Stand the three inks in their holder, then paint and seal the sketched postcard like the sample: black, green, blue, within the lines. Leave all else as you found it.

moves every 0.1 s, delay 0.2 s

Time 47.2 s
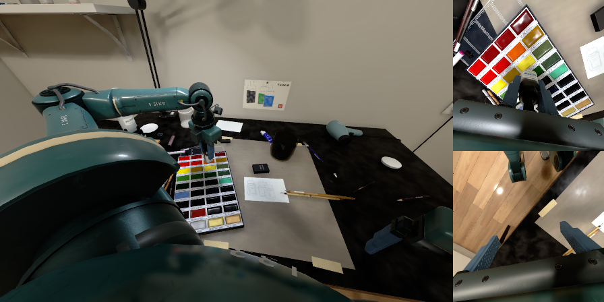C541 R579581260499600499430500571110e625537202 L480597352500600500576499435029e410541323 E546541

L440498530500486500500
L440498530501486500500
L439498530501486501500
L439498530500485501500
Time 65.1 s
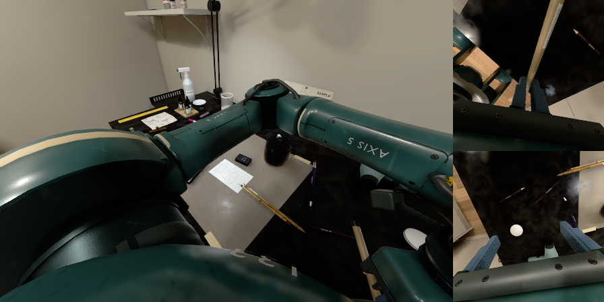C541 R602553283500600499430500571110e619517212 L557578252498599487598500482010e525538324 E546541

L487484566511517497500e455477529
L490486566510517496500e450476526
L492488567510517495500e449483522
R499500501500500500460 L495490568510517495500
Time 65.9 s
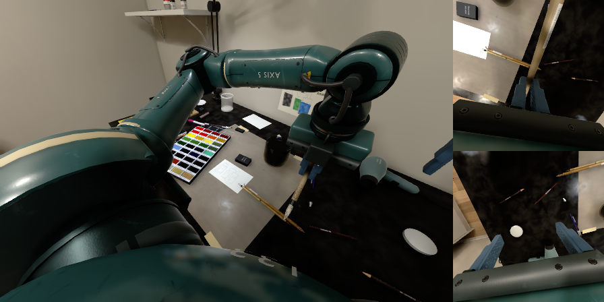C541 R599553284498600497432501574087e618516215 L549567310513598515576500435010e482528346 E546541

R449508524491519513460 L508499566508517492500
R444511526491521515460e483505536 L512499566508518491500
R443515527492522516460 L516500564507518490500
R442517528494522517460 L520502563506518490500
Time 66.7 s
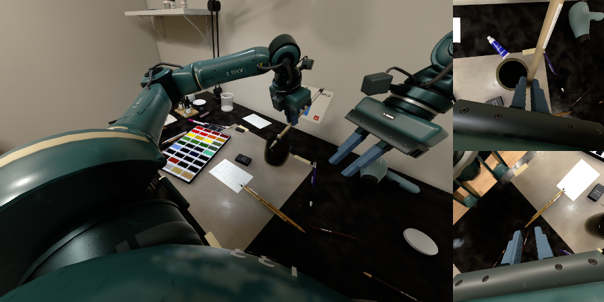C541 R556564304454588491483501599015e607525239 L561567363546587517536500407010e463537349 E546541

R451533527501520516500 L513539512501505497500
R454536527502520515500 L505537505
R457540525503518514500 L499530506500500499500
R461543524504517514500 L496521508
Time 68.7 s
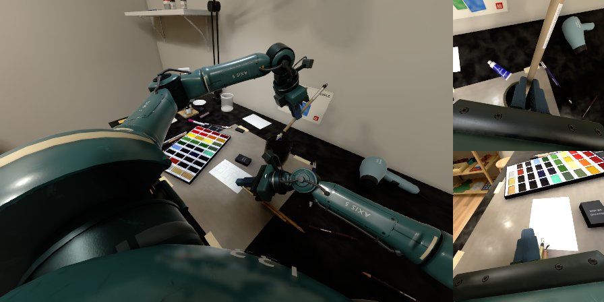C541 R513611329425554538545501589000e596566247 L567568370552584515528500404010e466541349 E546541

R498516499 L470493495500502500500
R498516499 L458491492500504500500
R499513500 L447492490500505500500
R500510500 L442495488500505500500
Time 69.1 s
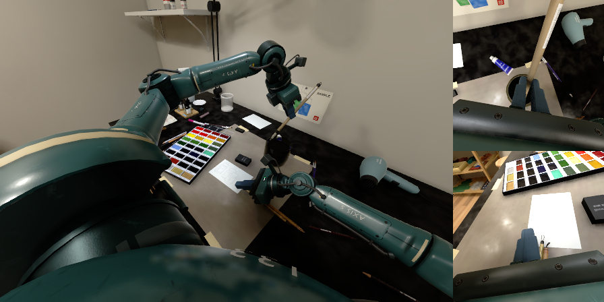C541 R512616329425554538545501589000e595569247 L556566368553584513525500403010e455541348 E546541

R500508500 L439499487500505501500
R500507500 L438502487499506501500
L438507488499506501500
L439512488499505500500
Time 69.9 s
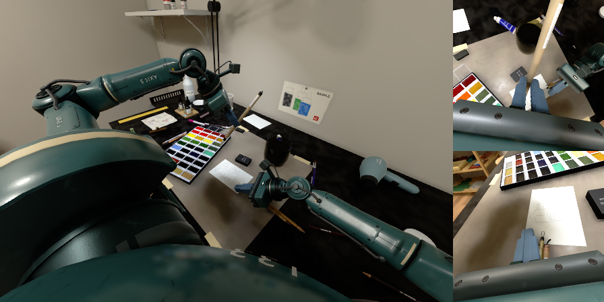C541 R512619329424554537545501590000e593572247 L510570358554584506511500401010e415541328 E546541

L455535492500505500500e473501459
L462536493500504500500
L475533495
L486528497
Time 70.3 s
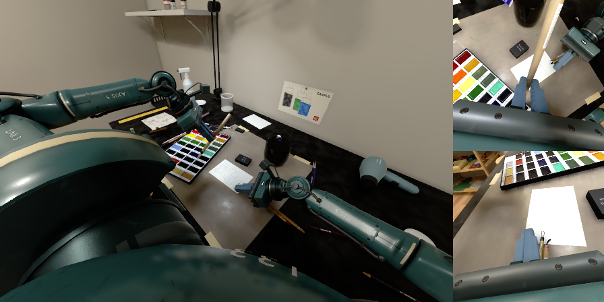C541 R512620329424554537544501590000e593572247 L489584354555584502504500400010e400540309 E546541

L494522499
L499517500
L506510498
L512504494
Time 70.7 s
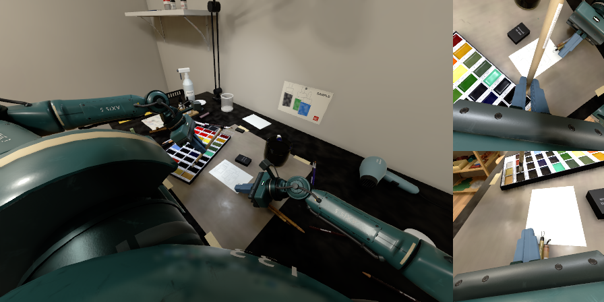C541 R512620329424554537544501590000e593572247 L484595352554584501503500400010e397539303 E546541

L515500492
L513500493
L503500499
L492500505
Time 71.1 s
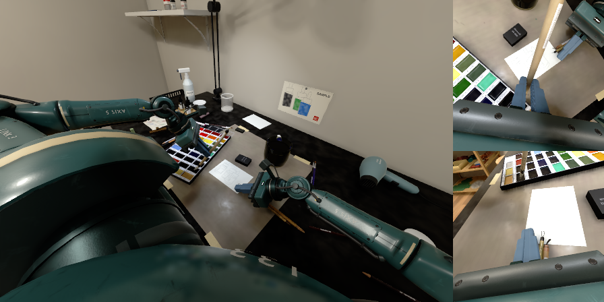C541 R512620329424554537544501590000e593572247 L488596350554584501503500400010e398539305 E546541

L486500508
L487500507
L497500502
L507500496
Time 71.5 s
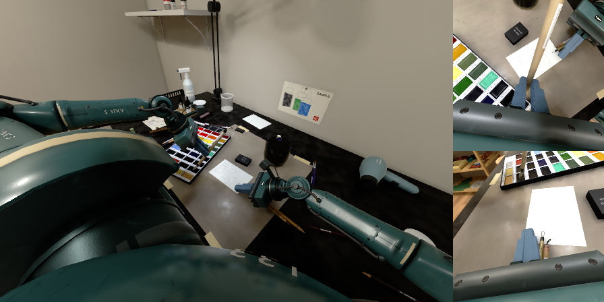C541 R512620329424554537544501590000e593572247 L485596352554584501503500400010e398539304 E546541

L514500493500501500500e502504506
L513500493
L504500499
L492500505
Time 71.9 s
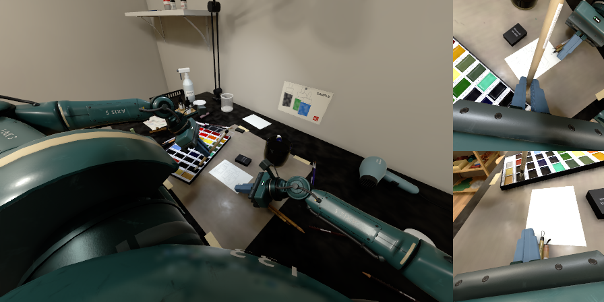C541 R512620329424554537544501590000e593572247 L489596350554584501502500400010e398540305 E546541

L485500508
L486499507
L492495504
L501490501
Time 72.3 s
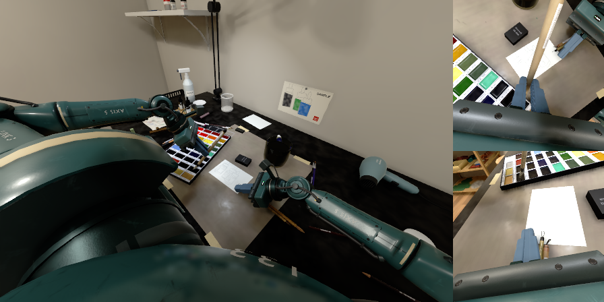C541 R512620329424554537544501590000e593572247 L485596352554584501502500400010e397540303 E546541

L513485499
L525484499
L539493500
L549504500
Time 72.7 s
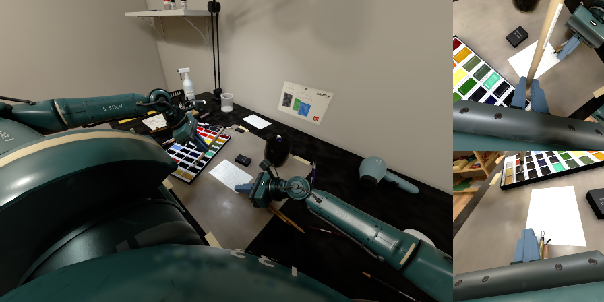C541 R512620329424554537544501590000e593572247 L487592352554584501502500400010e398540304 E546541

L550511500
L543511501
L530509501
L518505501
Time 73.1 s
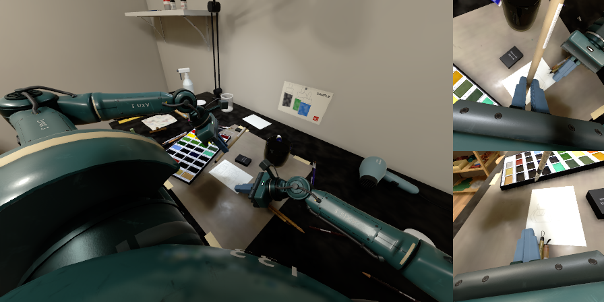C541 R512620329424554537544501590000e593572247 L506593352554584501502499400010e406541319 E546541

L508503500
L503501500
hold
hold
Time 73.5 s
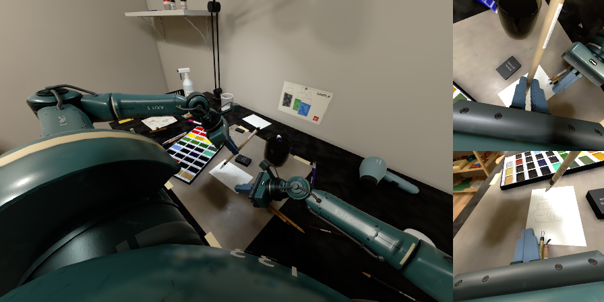C541 R512620329424554537544501590000e593572247 L513595352554584501503500400010e413542326 E546541

L499506501
L499511501
L500511501
L500506501
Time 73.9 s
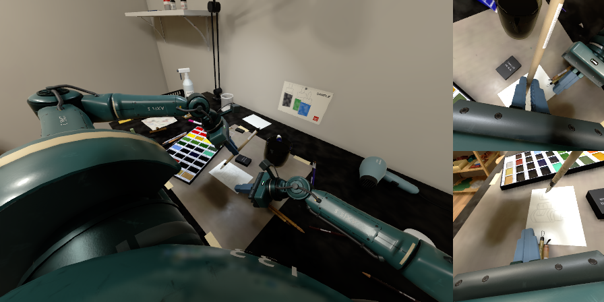C541 R512620329424554537544501590000e593572247 L513597353554584501503500400010e413542326 E546541

L501503500
L503501499
L506501502
L507500507
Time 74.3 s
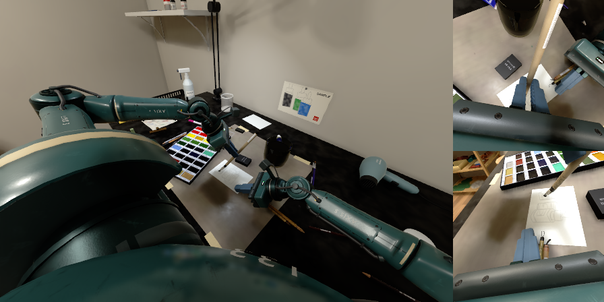C541 R512620329424554537544501590000e593572247 L513599352554584501503500400010e413542326 E546541

L508500510
L507500510
L503500508
L498500505
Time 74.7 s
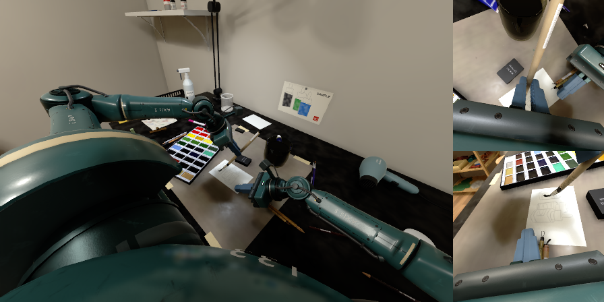C541 R512620329424554537544501590000e593572247 L516599356554584501502500400010e416543329 E546541

L494500498
L492501491
L491501487
L492500487
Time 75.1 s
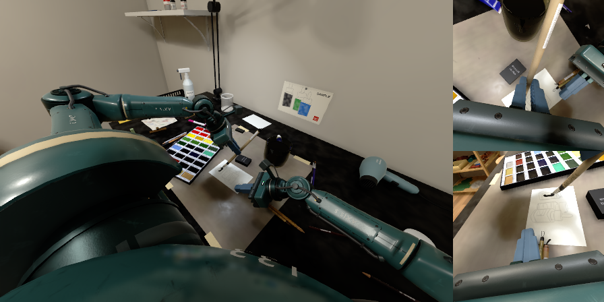C541 R512620329424554537544501590000e593572247 L515599356554584501502500400010e416543329 E546541

L497500490
L504500495
L509500502
L511500510
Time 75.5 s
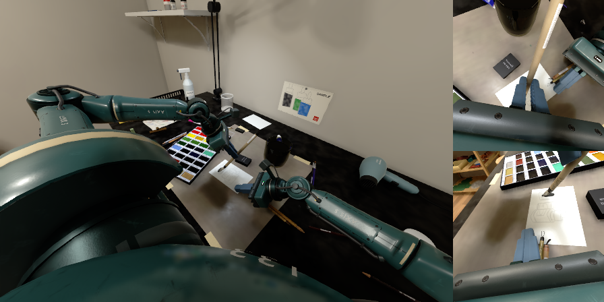C541 R512620329424554537544501590000e593572247 L513599351554584501503500400010e413542326 E546541

L512500514
L510500514
L502500514
L493500512
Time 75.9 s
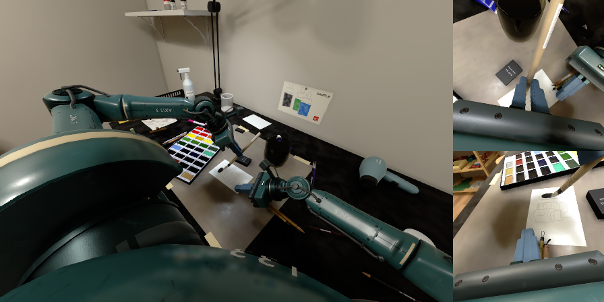C541 R512620329424554537544501590000e593572247 L518599356554584501502499400010e417543330 E546541

L488501503
L488501491
L489500485
L490500485
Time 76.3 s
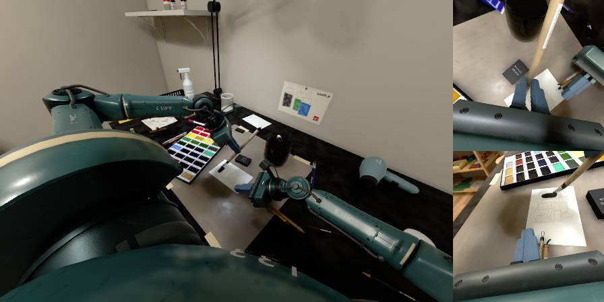C541 R512620329424554537544501590000e593572247 L514599357554584501503500400010e415543328 E546541

L494501491
hold
L500500500
L500500500
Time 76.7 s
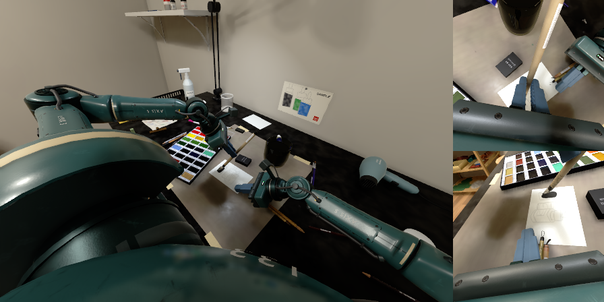C541 R512620329424554537544501590000e593572247 L511599353554584501503500400010e412542325 E546541

hold
hold
L497500499
L495500498
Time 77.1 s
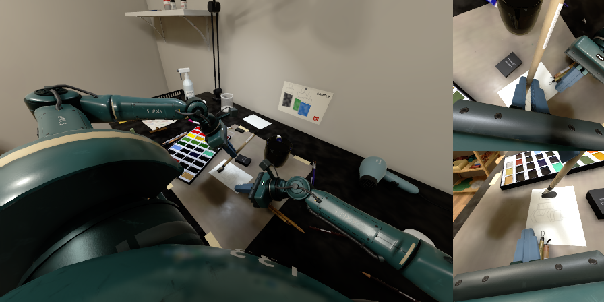C541 R512620329424554537544501590000e593572247 L511599353554584501503500400010e412542325 E546541

L500500496
L506500494
L510500493
L510500494
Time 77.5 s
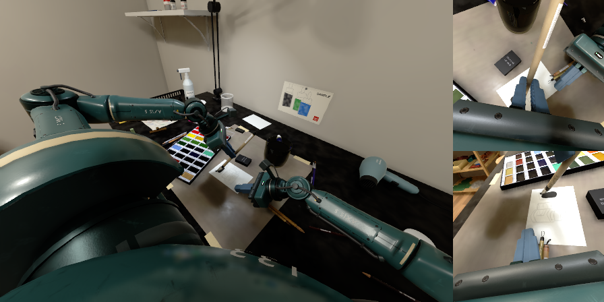C541 R512620329424554537544501590000e593572247 L511599351554584501503500400010e412541325 E546541

L507500496
L503500499
L504500504
L507500509
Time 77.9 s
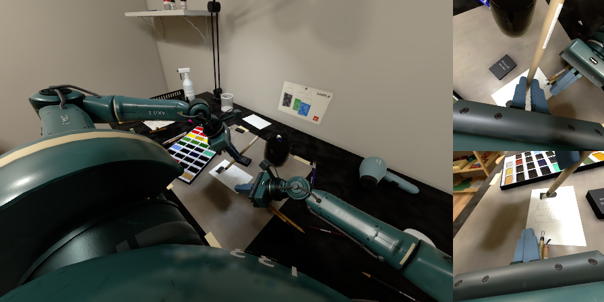C541 R512620329424554537544501590000e593572247 L514599349554584501503500400010e413542326 E546541

L509501511
L509500512
L509500511
L508500511
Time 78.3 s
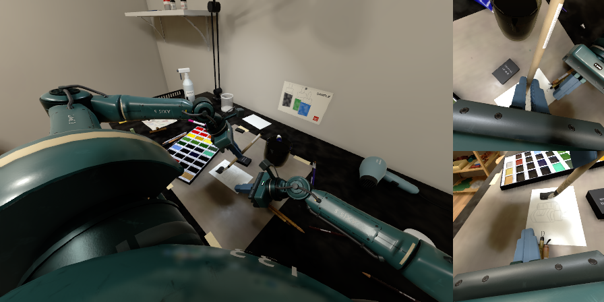C541 R512620329424554537544501590000e593572247 L517599352554584501502499400010e416543328 E546541

L505500507
L501500503
L497500504
L493501508
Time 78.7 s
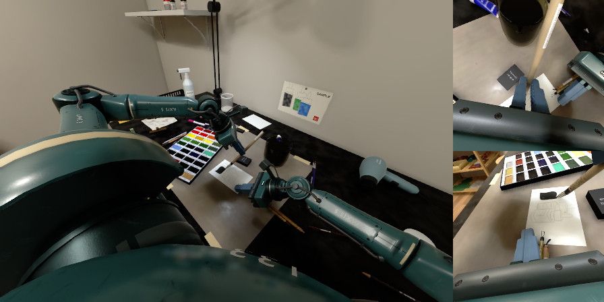C541 R512620329424554537544501590000e593572247 L520599356554584501502500400010e419544331 E546541

L491501510
L491500509
L494500506
L497500502
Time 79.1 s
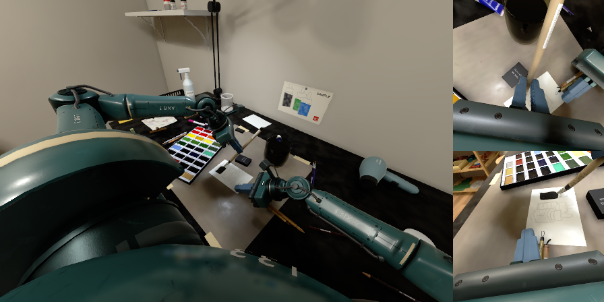C541 R512620329424554537544501590000e593572247 L517599359554584501503500400010e418543330 E546541

L497501497
L495501493
L493500491
L492500491
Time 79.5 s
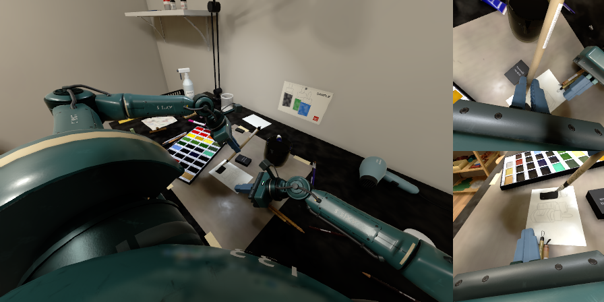C541 R512620329424554537544501590000e593572247 L515599359554584501502500400010e416543329 E546541

L493500490
L493501491e492500493
L493501491e492501493
L493500492e493500493
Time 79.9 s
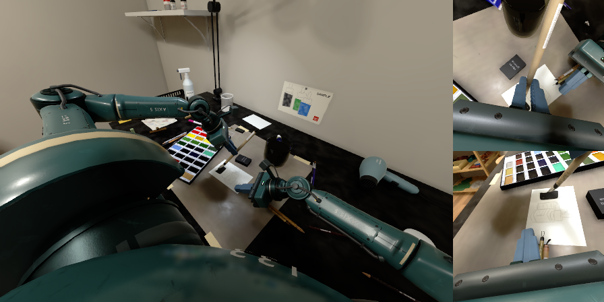C541 R512619329424554537544501590000e593572247 L512599355554584501503500400010e413542326 E546541

L497497494e496499497
L502494498e500500501
L505490500
L506486501
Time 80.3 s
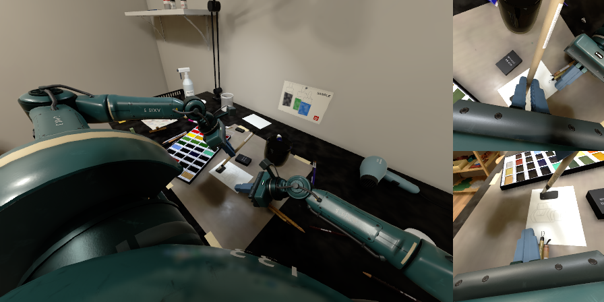C541 R512619329424554537544501590000e593572247 L510597352554584501503500400010e411541324 E546541

L504489501
hold
hold
hold
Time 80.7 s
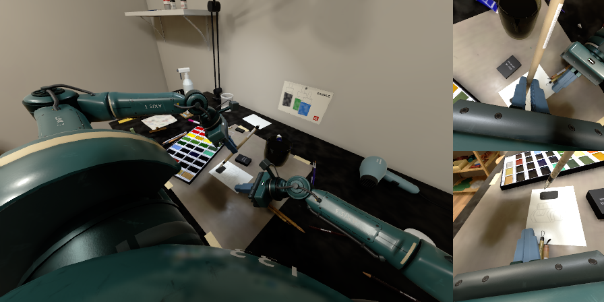C541 R512619329424554537544501590000e593572247 L512593352554584501503500400010e412542325 E546541

L504495501500499500500
L509487503
L518473506500498500500
L526463509500496500500
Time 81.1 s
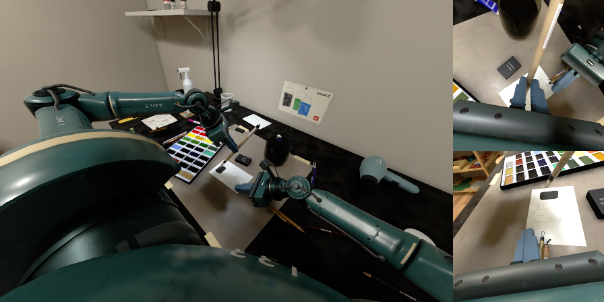C541 R512619329424554537544501590000e593572247 L514591353554584502503500400010e413542326 E546541

L536458512500495500500
L544460514500494500500
Re500499500 L552464516500493500500e552494532
L555471517500493500500e557491528
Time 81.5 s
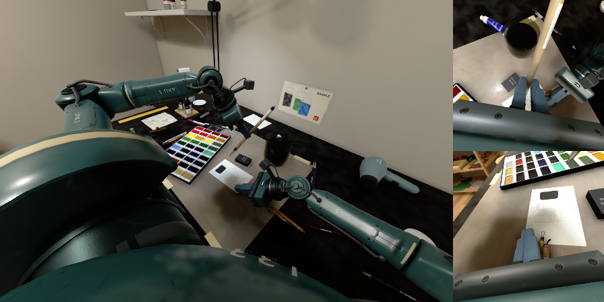C541 R512619329424554537544501590000e593572247 L528575357554584505510500400010e426542337 E546541

L559479519501492500500e558490523
L560488520501492500500
L559500519500492499500
L554512517500493499500
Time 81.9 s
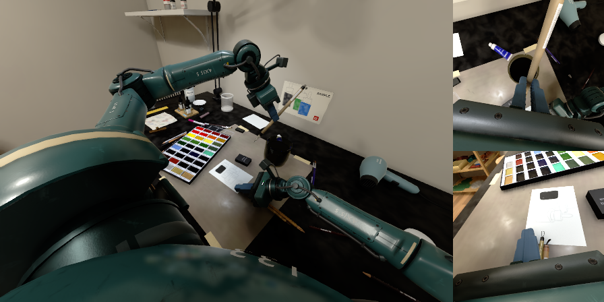C541 R512619329424554537544501590000e593572247 L551565365552585511521500402010e451538347 E546541

L535530512
L516543507501498500500
R500503500 L502545505
L498536504
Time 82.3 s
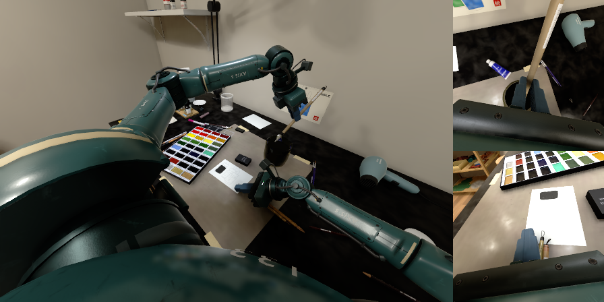C541 R512619329424554537544501590000e593572247 L567575370552584514527500404010e465541349 E546541

L494525506
L492517506
L492509498
L496504487
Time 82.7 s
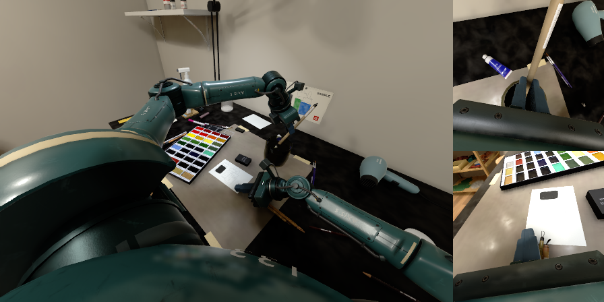C541 R512619329424554537545501590000e593572247 L565586372552584515528500404010e463546349 E546541

L505501485
L514501490
L517500502
L512500512
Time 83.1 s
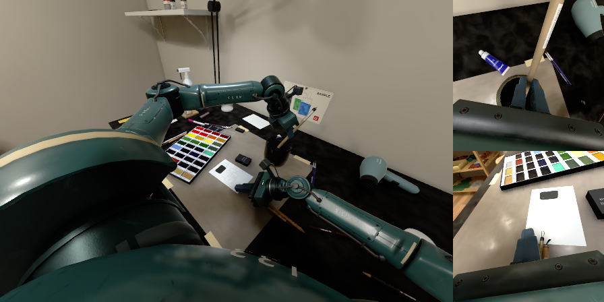C541 R512619329424554537545501590000e593572247 L567587367552584515527500404010e464546349 E546541

L501500517e502497500
L490500514
L484500505
L484500493
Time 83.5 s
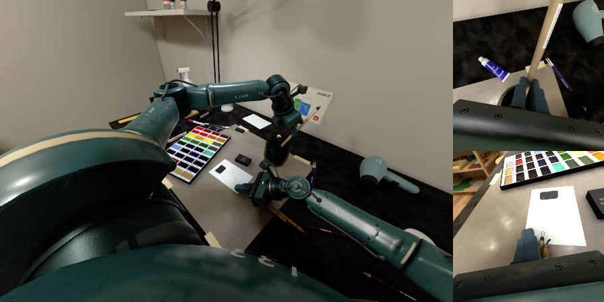C541 R512619329424554537545501590000e593572247 L568588373552584515527500404010e465546349 E546541

L493500485
L504500484
L514501491
L517501501
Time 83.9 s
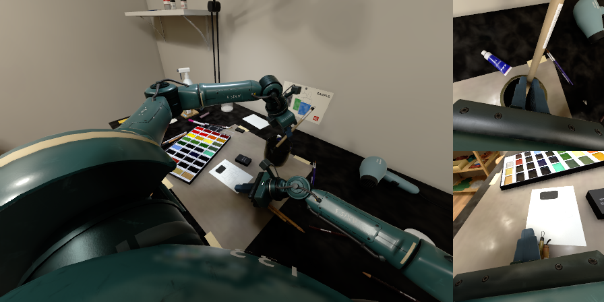C541 R512619329424554537545501590000e593572247 L565587368552584515527500404010e462546349 E546541

L511500512
L503498516
L495488508
L491477497
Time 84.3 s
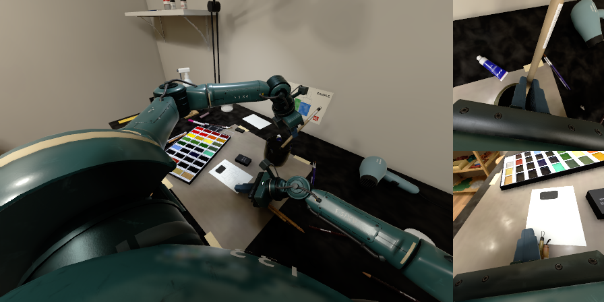C541 R512619329424554537545501590000e593572247 L569587371552584515527500404010e467546349 E546541

L493465494
L497461497
L500466500
L500478500
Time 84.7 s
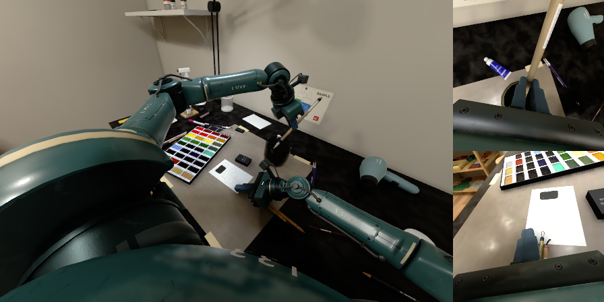C541 R512619329424554537545501590000e593572247 L567575370552584515527500404010e465542349 E546541

L500489500
hold
hold
hold
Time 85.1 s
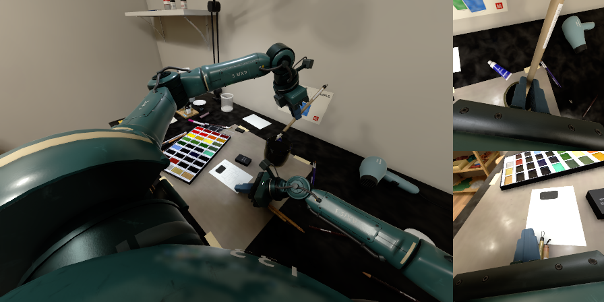C541 R512619329424554537545501590000e593572247 L567568370552584515527500404010e466539349 E546541

hold
hold
L500501501
hold
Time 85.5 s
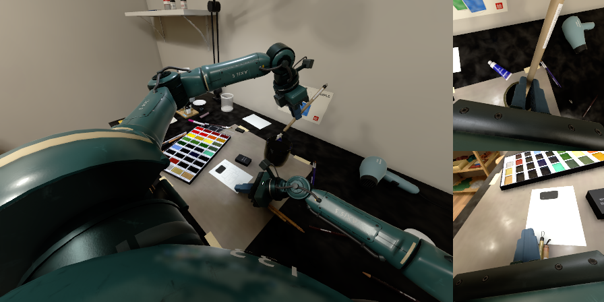C541 R512619329424554537545501590000e593572247 L567568370552584515527500404010e466539349 E546541

hold
L500501500
hold
hold
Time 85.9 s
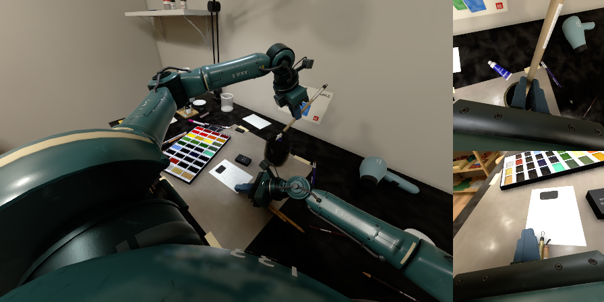C541 R512619329424554537545501590000e593572247 L567569370552584515527500404010e466540349 E546541

L494498502
L487496505
L474493510
L461491514
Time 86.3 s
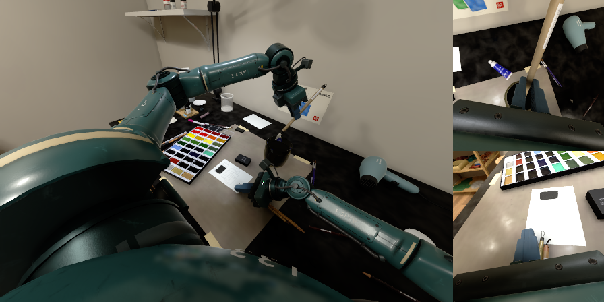C541 R512619329424554537545501590000e593572247 L565568371552584515527500404010e465540349 E546541

L450492517
L444495518e454498490
L443499519
L442502520
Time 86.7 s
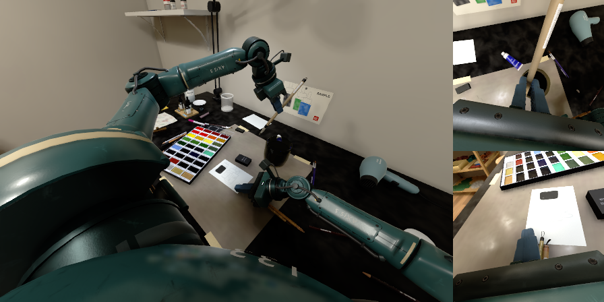C541 R512619329424554537545501590000e593572247 L545565377552584515527500404010e448539346 E546541

L442508520
L443513520
L445518519
L446522519
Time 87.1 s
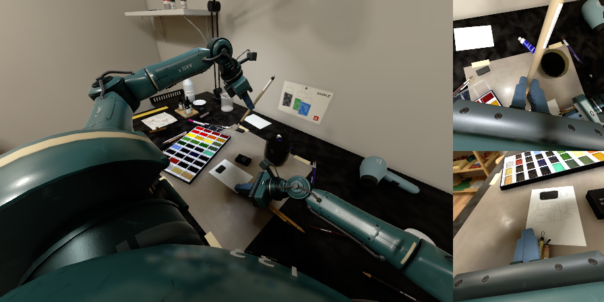C541 R512619329424554537545501590000e593572247 L524567384552584515527500404010e434540341 E546541

L448528518
L452532517
L459535514
L466535511
